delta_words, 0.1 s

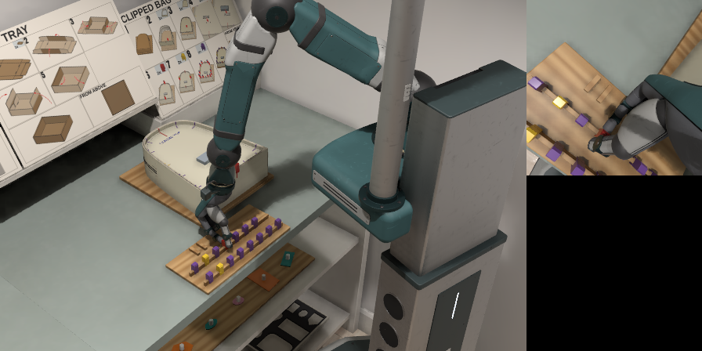R -88 1156 1270, 37 84 -39, -67 53 52, 7, tips 22 18 125, 20 40 115, 6 40 63. Base. Camera 1979, 0 60 80, 100 -1 0

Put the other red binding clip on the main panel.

R left 1 up 19 away 2 ccw 1 close 7t501504500i500498499m500500499 B500500500
